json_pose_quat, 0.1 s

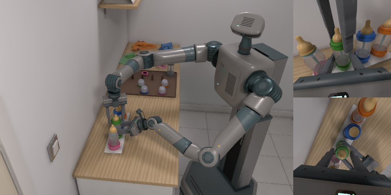R 747 -130 130, 0 0 -100, -99 10 0, 68. L 752 -132 59, 71 -56 -42, -61 -79 0, 57. Base. Camera 1009 1047 1111, -29 -77 -57, -94 35 1
{"right": {"position": [0.747, -0.130, 0.130], "rotation": [0.001, 0.669, -0.743, 0.002], "gripper": 0.068}, "left": {"position": [0.752, -0.132, 0.059], "rotation": [0.173, 0.798, -0.275, 0.508], "gripper": 0.057}, "base": [0.000, 0.000, 0.000]}

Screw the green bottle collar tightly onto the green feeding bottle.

{"right": {"position": [0.748, -0.130, 0.129], "rotation": [0.001, 0.737, -0.676, 0.002]}, "left": {"position": [0.752, -0.132, 0.058], "rotation": [0.172, 0.798, -0.276, 0.508], "gripper": 0.053}}
